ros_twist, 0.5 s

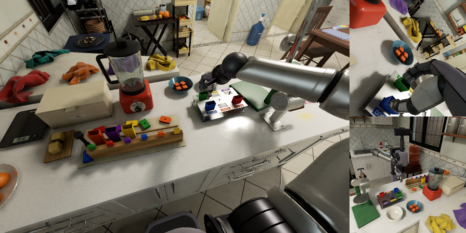R 519 -271 179, 1 -1 -100, 100 1 1, 44, tips 13 11 105, 20 67 105, 6 67 106, -8 34 55. Base. Head -16 50. Camera 124 -24 564, 61 -18 -77, -28 -96 0

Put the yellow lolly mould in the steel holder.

twist: {linear: {x: -0.015, y: 0.236, z: -0.022}, angular: {x: 0.00, y: 0.00, z: -0.03}}
gripper: {position: 0.044}
thumb: {thumb_x: 0.000, thumb_y: 0.000, thumb_z: 0.000}
index: {index_x: 0.000, index_y: 0.000, index_z: 0.000}
middle: {middle_x: 0.000, middle_y: 0.000, middle_z: 0.000}
ring: {ring_x: 0.000, ring_y: 0.000, ring_z: 0.000}
cmd_vel: {linear: {x: 0.000, y: 0.000}, angular: {z: 0.000}}
head: {pan: 0.00, tilt: 0.00}
